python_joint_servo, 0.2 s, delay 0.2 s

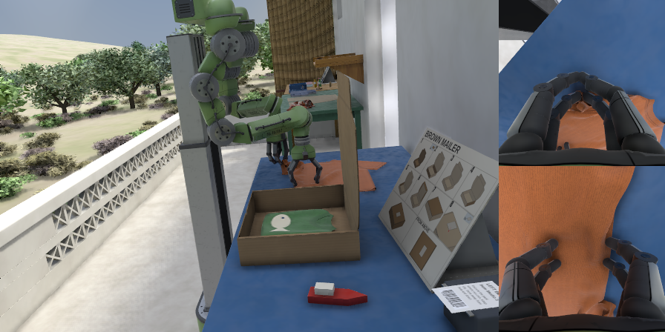R joints -19 -38 40 96 139 121 -30, 310 -119 16, 0 0 -100, -99 -13 0, 70, tips 18 -43 147, 18 43 147, -18 43 146, -18 -44 146. L joints -42 -55 38 114 42 -121 -46, 197 92 49, 0 0 -100, 64 77 0, 0, tips 19 0 146, 18 -9 147, -18 -7 148, -18 8 148. Torso joints 776. Base. Camera 337 -1742 544, -14 95 -26, 99 12 -12
right.servo_j([-0.331, -0.665, 0.690, 1.676, 2.421, 2.105, -0.524])
right.gripper.move(0.070)
right.move_thumb(0.018, -0.043, 0.147)
right.move_index(0.018, 0.043, 0.147)
right.move_middle(-0.018, 0.043, 0.146)
right.move_ring(-0.018, -0.044, 0.146)
left.servo_j([-0.740, -0.953, 0.671, 1.990, 0.725, -2.116, -0.797])
left.gripper.move(0.000)
left.move_thumb(0.019, 0.000, 0.146)
left.move_index(0.018, -0.009, 0.147)
left.move_middle(-0.018, -0.007, 0.148)
left.move_ring(-0.018, 0.008, 0.148)
torso.move(0.776)
base.move(0.000, 0.000, 0.000)

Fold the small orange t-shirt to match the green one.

right.servo_j([-0.334, -0.678, 0.685, 1.689, 2.426, 2.096, -0.515])
right.gripper.move(0.104)
right.move_thumb(0.018, -0.059, 0.146)
right.move_index(0.018, 0.062, 0.146)
right.move_middle(-0.018, 0.063, 0.145)
right.move_ring(-0.018, -0.063, 0.146)
left.move_thumb(0.019, -0.027, 0.128)
left.move_index(0.018, 0.032, 0.118)
left.move_middle(-0.018, 0.036, 0.117)
left.move_ring(-0.018, -0.033, 0.118)
